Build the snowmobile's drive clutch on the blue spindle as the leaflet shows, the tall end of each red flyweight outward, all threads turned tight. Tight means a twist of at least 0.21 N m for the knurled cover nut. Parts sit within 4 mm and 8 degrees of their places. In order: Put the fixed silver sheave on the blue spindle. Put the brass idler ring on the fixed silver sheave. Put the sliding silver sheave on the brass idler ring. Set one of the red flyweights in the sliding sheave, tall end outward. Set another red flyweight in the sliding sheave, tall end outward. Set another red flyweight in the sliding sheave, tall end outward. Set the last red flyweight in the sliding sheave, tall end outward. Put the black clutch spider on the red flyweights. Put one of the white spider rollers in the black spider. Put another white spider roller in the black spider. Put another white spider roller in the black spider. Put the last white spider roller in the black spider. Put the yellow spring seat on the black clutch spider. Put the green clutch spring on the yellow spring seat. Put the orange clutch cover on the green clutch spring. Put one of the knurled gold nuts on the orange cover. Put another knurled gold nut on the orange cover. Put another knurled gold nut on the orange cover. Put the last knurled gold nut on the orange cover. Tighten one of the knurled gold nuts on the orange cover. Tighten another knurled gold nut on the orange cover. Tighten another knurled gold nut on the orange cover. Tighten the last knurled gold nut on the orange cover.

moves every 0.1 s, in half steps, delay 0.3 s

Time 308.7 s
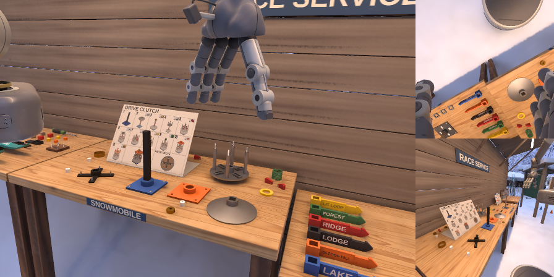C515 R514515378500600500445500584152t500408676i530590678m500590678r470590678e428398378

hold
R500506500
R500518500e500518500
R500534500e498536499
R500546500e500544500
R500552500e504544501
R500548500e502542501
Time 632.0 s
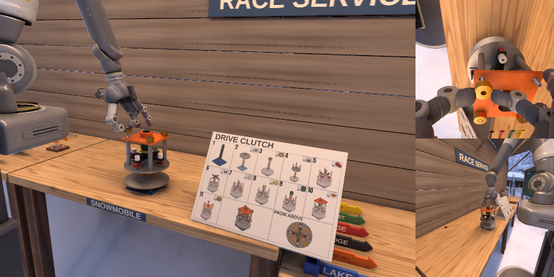C515 R433562497522598499539493592020t500476658i530596676m500519661r470595676e399415443

R500512500
R500512500
R500510500
R500508500
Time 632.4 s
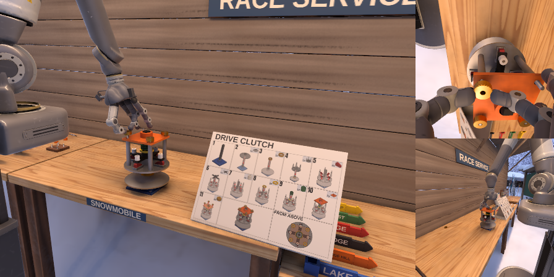C515 R433565497522598498539493592019t500475659i530594676m500518660r470595676e401415445

hold
hold
R500502500t500505498m500492495
Rt500502499m500497498
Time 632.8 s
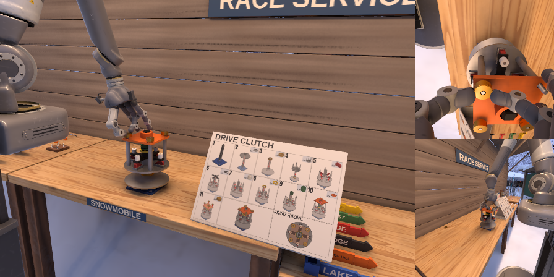C515 R433566497522598498539493592020t500475658i530594676m500518661r470595676e402416446

Rt500499500m500501500
Rt500497500m500502500
R500500500t500496500m500504500
Rt500495500m500505500
Rt500494500i500514493m500509500r500514493
R497498501t500497500i500520489r500520489
R486484508t500499500r500520488
R472470518500496500500i500514490r500515489
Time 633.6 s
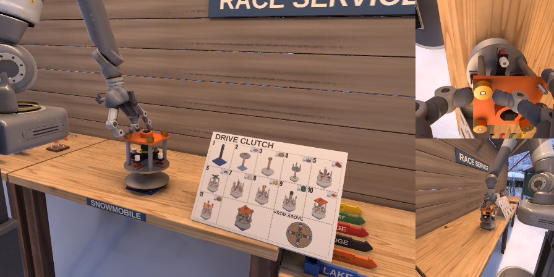C515 R433566497522598499539493592031t500470658i530597675m500524661r470598675e402416446

R470474542500480500500i500511492r500510492
R477488570500464500500i500509493r500507494
R485506599500454500500i500506495e544520544
R490520615500448500500
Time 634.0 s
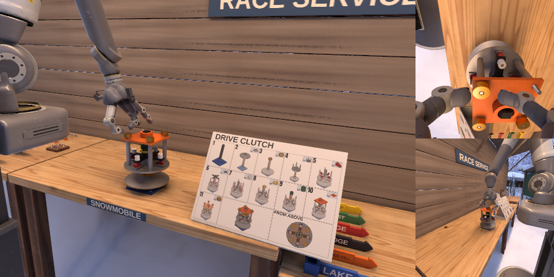C515 R429562500522598499536493593037t500469658i530616663m500529661r470619662e399415445

R494530621500450500500
R495538624500452500500r500501499
R497544625500456500500
R500548621502458501500
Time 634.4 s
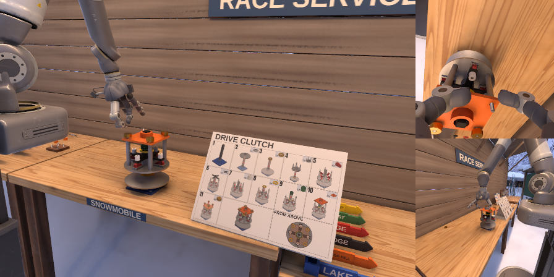C515 R426564522521598507500493600037t500469658i530624657m500529661r470624658e410422458

R503552620503460499500
R503554620503462499500e541582575
R503558620503462499500
R506562619503460499500
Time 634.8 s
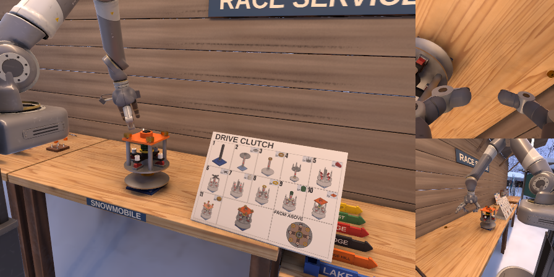C515 R425574550517598512467494594037t500469658i530624657m500529661r470625657e420437477

R507564615503460499500
R508566613504460501500
R508570612504456501500
R510572608503456499500
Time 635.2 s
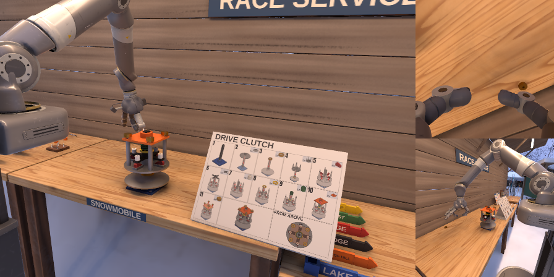C515 R425589580512598516438495578037t500469658i530624657m500529661r470625657e427459493

R509566597503458499500
R510560584504460499500
R513554569504470499500
R515548552503482499500
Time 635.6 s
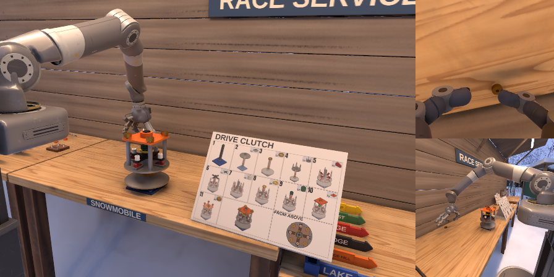C515 R426603601506598519418494557037t500469658i530624657m500529661r470625657e428486505

R510534536503492499500
hold
R505500504
R502498501503500499500
